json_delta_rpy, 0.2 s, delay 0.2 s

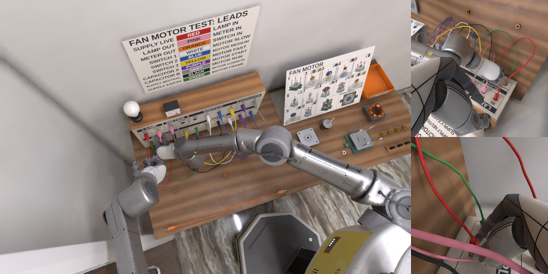R 867 26 66, 63 -39 -67, 53 85 0, 0, tips 17 39 134, 17 63 135, 7 48 67, -11 47 60. L 781 164 346, 86 -3 -51, 41 65 64, 9, tips 16 -32 134, 17 -69 135, 7 -47 80, -11 -44 71. Base. Camera 480 174 1187, 22 -25 -94, -77 -64 -1

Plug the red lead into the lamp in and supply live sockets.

{"right": {"position": {"x": 6.5, "y": -4.5, "z": 0.3}, "thumb": {"thumb_x": 0.9, "thumb_y": 2.7, "thumb_z": -1.0}, "index": {"index_x": 0.9, "index_y": -1.9, "index_z": -0.8}}}
